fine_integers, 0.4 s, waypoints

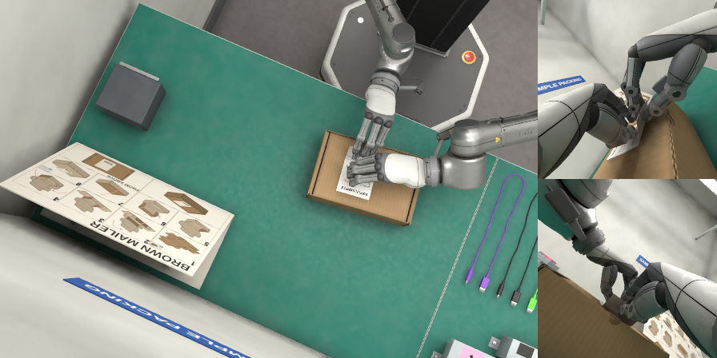R 496 -82 102, 89 -3 -46, 46 5 88, 0, tips 17 42 135, 25 56 135, 7 57 136, -11 57 132. L 545 -86 93, 33 -60 -73, -17 72 -67, 5, tips 18 -44 132, 25 -65 135, 6 -66 135, -11 -66 131. Base. Camera 794 -201 1414, -13 -5 -99, -34 94 0
49568,-8168,10159,15179,15638,8865,0,1705,4194,13494,2463,5611,13523,723,5663,13569,-1145,5661,13188,54458,-8646,9299,-4134,26761,-10116,545,1767,-4381,13155,2469,-6531,13545,647,-6563,13536,-1116,-6626,13140,0,0,0

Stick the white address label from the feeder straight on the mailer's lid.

49906,-8014,10689,15195,15627,8894,291,1663,3893,13405,2458,6020,13496,721,6115,13574,-1146,6023,13151,54317,-8891,8421,-4148,26865,-10068,3303,1260,-1548,13669,2468,-6535,13544,640,-6561,13578,-1114,-6630,13138,1,5,-3
